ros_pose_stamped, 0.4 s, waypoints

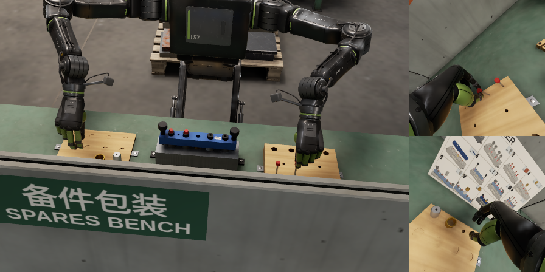R 565 -349 899, 0 0 -100, 100 1 0, 25, tips 15 27 125, 24 67 125, 6 67 125, -10 40 66, -22 39 59. L 583 308 905, 0 0 -100, -100 -1 0, 1, tips 15 -35 124, 16 -57 125, 7 -44 69, -9 -40 62, -20 -38 56. Base. Camera 1545 74 1869, -73 -3 -68, -8 100 4
right_pose: {position: {x: 0.5647, y: -0.3490, z: 0.8986}, orientation: {x: 0.703, y: 0.711, z: 0.000, w: 0.000}}
right_gripper: {position: 0.0254}
right_thumb: {thumb_x: 0.0149, thumb_y: 0.0266, thumb_z: 0.1245}
right_index: {index_x: 0.0236, index_y: 0.0672, index_z: 0.1253}
right_middle: {middle_x: 0.0062, middle_y: 0.0669, middle_z: 0.1255}
right_ring: {ring_x: -0.0100, ring_y: 0.0400, ring_z: 0.0659}
right_little: {little_x: -0.0216, little_y: 0.0392, little_z: 0.0591}
left_pose: {position: {x: 0.5835, y: 0.3079, z: 0.9048}, orientation: {x: -0.710, y: 0.704, z: -0.002, w: 0.002}}
left_gripper: {position: 0.0011}
left_thumb: {thumb_x: 0.0149, thumb_y: -0.0345, thumb_z: 0.1243}
left_index: {index_x: 0.0161, index_y: -0.0574, index_z: 0.1255}
left_middle: {middle_x: 0.0065, middle_y: -0.0438, middle_z: 0.0690}
left_ring: {ring_x: -0.0095, ring_y: -0.0402, ring_z: 0.0619}
left_little: {little_x: -0.0198, little_y: -0.0378, little_z: 0.0563}
base: {forward: 0.0000, left: 0.0000, turn_left: 0.000}

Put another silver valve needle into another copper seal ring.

right_pose: {position: {x: 0.5645, y: -0.3489, z: 0.8988}, orientation: {x: 0.703, y: 0.711, z: 0.000, w: 0.001}}
right_gripper: {position: 0.0255}
right_thumb: {thumb_x: 0.0152, thumb_y: 0.0262, thumb_z: 0.1245}
right_middle: {middle_x: 0.0062, middle_y: 0.0668, middle_z: 0.1255}
right_ring: {ring_x: -0.0100, ring_y: 0.0399, ring_z: 0.0659}
right_little: {little_x: -0.0213, little_y: 0.0392, little_z: 0.0591}
left_pose: {position: {x: 0.5807, y: 0.2985, z: 1.0288}, orientation: {x: -0.710, y: 0.704, z: -0.002, w: 0.002}}
left_gripper: {position: 0.0000}
left_thumb: {thumb_x: 0.0159, thumb_y: -0.0464, thumb_z: 0.1206}
left_index: {index_x: 0.0178, index_y: -0.0474, index_z: 0.1224}
left_middle: {middle_x: 0.0065, middle_y: -0.0437, middle_z: 0.0695}
left_ring: {ring_x: -0.0096, ring_y: -0.0405, ring_z: 0.0617}
left_little: {little_x: -0.0194, little_y: -0.0383, little_z: 0.0563}
